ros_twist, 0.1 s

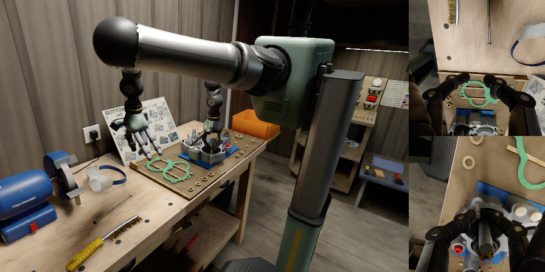R 367 -8 130, 0 -1 -100, 90 43 -1, 2, tips 0 -9 144, 23 102 129, 0 11 144, -23 102 129. L 451 366 231, 0 0 -100, 100 -1 0, 21, tips 0 20 145, 23 -101 131, 0 -18 146, -23 -102 129. Base. Camera -198 833 632, 54 -74 -40, -80 -60 4

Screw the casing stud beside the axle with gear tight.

right_twist: {linear: {x: 0.000, y: 0.001, z: -0.010}, angular: {x: 0.06, y: 0.06, z: 1.49}}
right_gripper: {position: 0.002}
right_thumb: {thumb_x: 0.000, thumb_y: -0.022, thumb_z: 0.002}
right_index: {index_x: 0.000, index_y: 0.000, index_z: 0.000}
right_middle: {middle_x: 0.000, middle_y: 0.030, middle_z: 0.010}
right_ring: {ring_x: 0.000, ring_y: 0.000, ring_z: 0.000}
left_twist: {linear: {x: 0.000, y: 0.000, z: 0.000}, angular: {x: 0.00, y: 0.00, z: 0.00}}
left_gripper: {position: 0.021}
left_thumb: {thumb_x: 0.000, thumb_y: 0.000, thumb_z: 0.000}
left_index: {index_x: 0.000, index_y: 0.000, index_z: 0.000}
left_middle: {middle_x: 0.000, middle_y: 0.000, middle_z: 0.000}
left_ring: {ring_x: 0.000, ring_y: 0.000, ring_z: 0.000}
cmd_vel: {linear: {x: 0.000, y: 0.000}, angular: {z: 0.00}}
